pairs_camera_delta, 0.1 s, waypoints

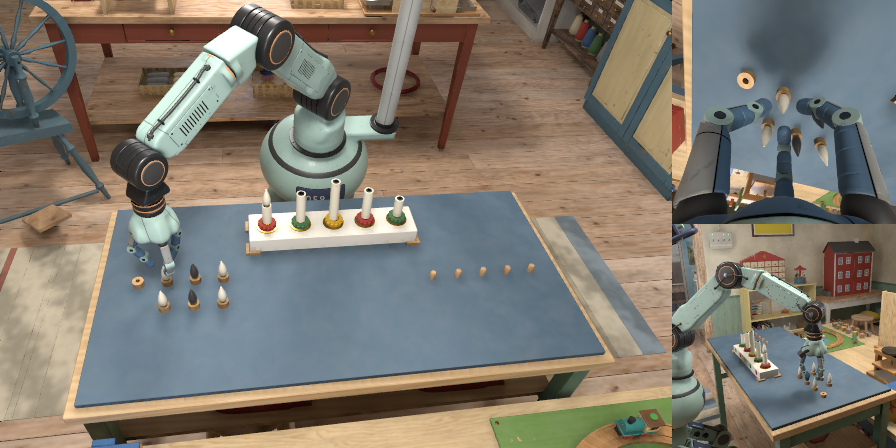R -362 78 1091, -6 73 68, 100 1 9, 34, tips 0 -25 147, 21 13 147, -22 13 147. Base. Camera 913, 6 -72 -69

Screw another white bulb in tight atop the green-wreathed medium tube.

position x=-1 y=+11 z=+9 rotation rx=+0.0 ry=+0.4 rz=+0.2 grip=-1 thumb thumb_x=+0 thumb_y=+0 thumb_z=+0 index index_x=+0 index_y=+0 index_z=+0 middle middle_x=+0 middle_y=+0 middle_z=+0 | base forward=+0 left=+0 turn_left=+0.0
